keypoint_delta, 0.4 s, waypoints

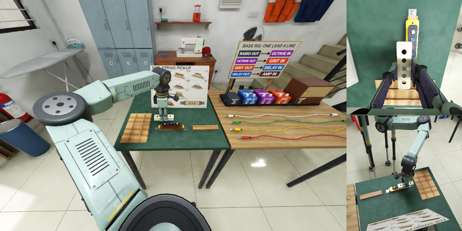R -56 465 508, 0 100 1, 2 1 -100, 30. Base. Camera 548, 0 67 74, 100 0 0

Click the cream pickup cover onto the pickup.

R541506480502501469501500528 B500500500
